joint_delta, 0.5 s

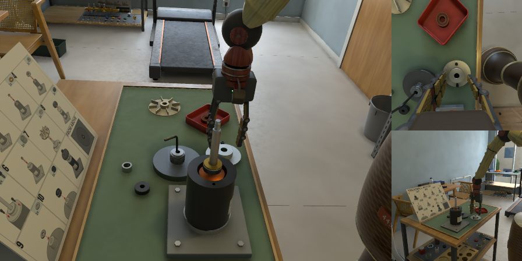R joints 32 18 39 91 0 31 72, 486 -285 66, 0 0 -100, -97 25 0, 58. Torso joints 248. Base. Camera 790 340 568, -27 -77 -57, -95 29 6

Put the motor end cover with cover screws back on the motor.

R499525510487500478501500 B500500500
